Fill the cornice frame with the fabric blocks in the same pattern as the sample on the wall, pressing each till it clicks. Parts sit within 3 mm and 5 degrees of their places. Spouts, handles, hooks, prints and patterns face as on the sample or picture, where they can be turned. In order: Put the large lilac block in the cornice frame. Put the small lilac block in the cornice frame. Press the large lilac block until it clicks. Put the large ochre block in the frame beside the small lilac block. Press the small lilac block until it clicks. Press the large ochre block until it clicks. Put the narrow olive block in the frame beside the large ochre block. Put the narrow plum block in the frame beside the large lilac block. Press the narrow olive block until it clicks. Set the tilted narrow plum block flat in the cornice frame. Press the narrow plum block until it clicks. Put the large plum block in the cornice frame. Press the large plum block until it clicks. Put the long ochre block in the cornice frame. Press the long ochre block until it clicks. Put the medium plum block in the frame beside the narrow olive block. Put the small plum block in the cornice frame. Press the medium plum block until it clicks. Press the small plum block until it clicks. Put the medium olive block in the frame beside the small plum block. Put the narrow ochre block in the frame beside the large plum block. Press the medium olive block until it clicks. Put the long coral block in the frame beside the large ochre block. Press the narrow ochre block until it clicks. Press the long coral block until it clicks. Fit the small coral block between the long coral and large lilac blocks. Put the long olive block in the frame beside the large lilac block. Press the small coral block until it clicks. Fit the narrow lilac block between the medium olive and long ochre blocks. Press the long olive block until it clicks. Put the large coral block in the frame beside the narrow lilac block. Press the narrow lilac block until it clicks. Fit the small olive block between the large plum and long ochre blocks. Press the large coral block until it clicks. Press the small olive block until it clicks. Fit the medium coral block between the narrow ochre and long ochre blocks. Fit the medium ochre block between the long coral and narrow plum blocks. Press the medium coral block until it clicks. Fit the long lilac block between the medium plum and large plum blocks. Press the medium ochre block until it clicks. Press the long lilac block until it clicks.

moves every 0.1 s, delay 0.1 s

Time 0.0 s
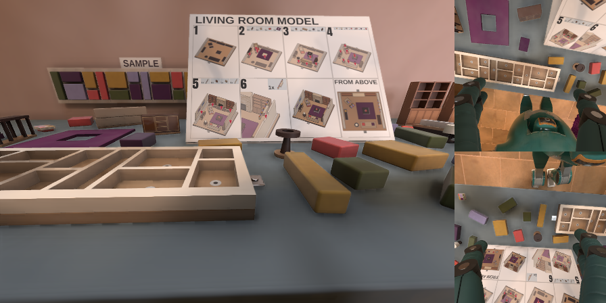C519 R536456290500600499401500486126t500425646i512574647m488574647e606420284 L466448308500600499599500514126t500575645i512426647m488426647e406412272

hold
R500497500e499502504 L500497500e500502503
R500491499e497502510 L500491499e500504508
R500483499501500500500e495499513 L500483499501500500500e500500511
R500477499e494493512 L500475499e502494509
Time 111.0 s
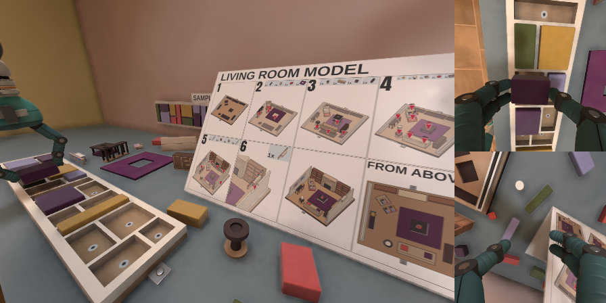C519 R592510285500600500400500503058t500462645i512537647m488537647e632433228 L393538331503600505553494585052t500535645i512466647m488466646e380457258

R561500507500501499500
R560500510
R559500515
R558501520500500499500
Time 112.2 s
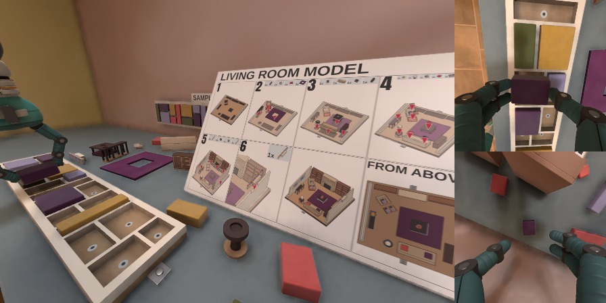C519 R656524310499600500400499506058t500462645i512537647m488537647e635445241 L393538331503600505553494585052t500535645i512466647m488466646e380457258

R501534503
R500526501
R500514500
hold
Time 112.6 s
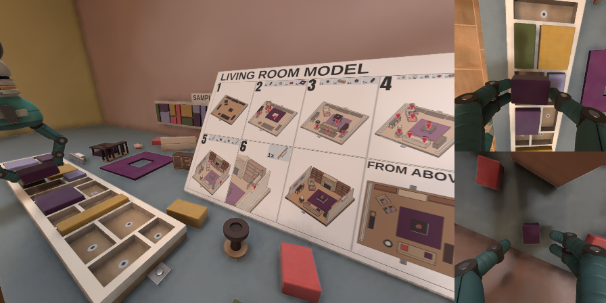C519 R657538311500600500400500506058t500462645i512537647m488537647e635452246 L393538331503600505553494585052t500535645i512466647m488466646e380457258

Lt500485498i500514497m500514497
hold
hold
hold
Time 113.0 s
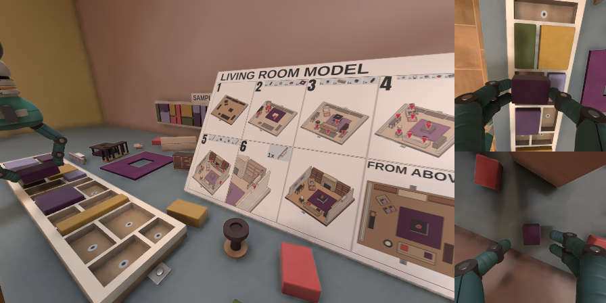C519 R657538311500600500400500506058t500462645i512537647m488537647e635452246 L393538331503600505553494585052t500535646i512466646m488466646e380457258

hold
L499500500
hold
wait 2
R499512503500501500500t500505500i500495500m500495500 L501504499
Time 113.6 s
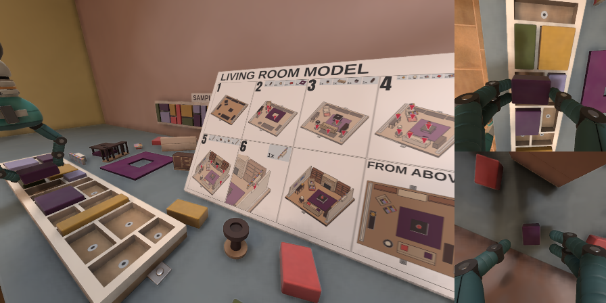C519 R657538311500600500400500506058t500462645i512537647m488537647e635452246 L393538331503600505553494585052t500536646i512466646m488466646e380458258

R498523505500502501500 L502508498
R498525504t500505500i500495500m500495500 L502513499
R499519501t500505500i500495500m500495500 L500514500
R500512499t500505500i500495500m500495500 L499513500
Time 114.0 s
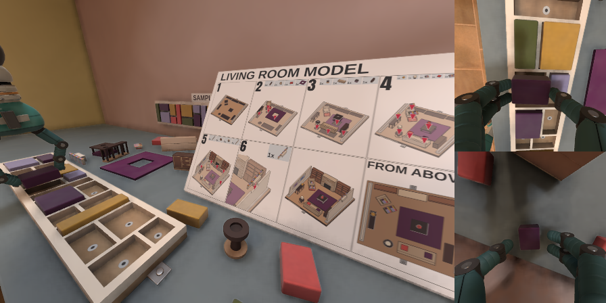C519 R656546313499600500400499508049t500466645i512532647m488533647e635456249 L394541331503600505553494585052t500536646i512466646m488466646e380459258

R500505500t500505500i500495500m500494500 L500511500
Rt500505500i500495500m500494500 L501506500
R500501500t500505500i500495500m500494500
Rt500505500i500495500m500494500 L500504500499500500500
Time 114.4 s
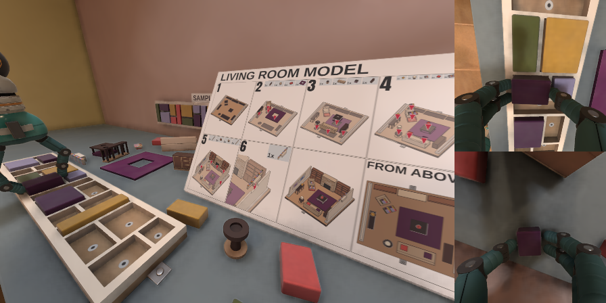C519 R656549313499600500400499508038t500472645i512527647m488527647e635458250 L394545331503600505553494585052t500535646i512466646m488467646e380461259

Rt500505500i500495500m500494500
Rt500502499i500498499m500497499
R500499501t500508498i500494498m500493498 Lt500488497i500509498m500509498
R500493501t500514495i500490496m500489496 L500502499t500496500i500503500m500503500
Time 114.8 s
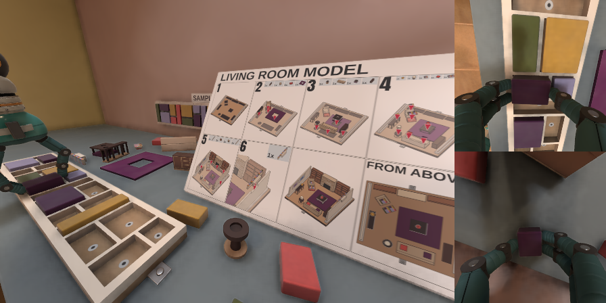C519 R656549313499600500400499508032t500474646i512524647m488524647e635458250 L394545331503600505553494585052t500535646i512466646m488466646e380461259

R500485501t500516495i500489497m500488496 L500501499t500501500i500499500m500499500
R500477501t500516495i500488497m500488496 L500500500t500502500i500498500m500498500
R500473500 L500498500t500503500i500497500m500497500
R500476500 L501495501497500501500t500504500i500496500m500496500
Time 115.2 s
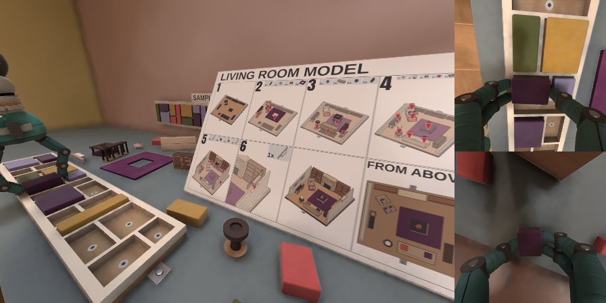C519 R656543313499600500400499508030t500475645i512523646m488523647e635455248 L394545331503600505553494585055t500537646i512464646m488464646e380461258

R500482500 L501492501496500503500i500497500m500497500
R500490501 L501494501497500502500
hold
L500500500499500500500
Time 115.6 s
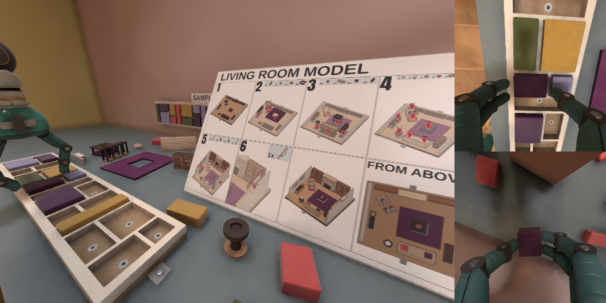C519 R656535313499600500400499508030t500475645i512523646m488523647e635452246 L394542331501600501553499585062t500541646i512461646m488461646e382460260

hold
hold
L500501500t500496499i500504500m500504500
Lt500488499i500512500m500512500
L500502500t500488500i500512500
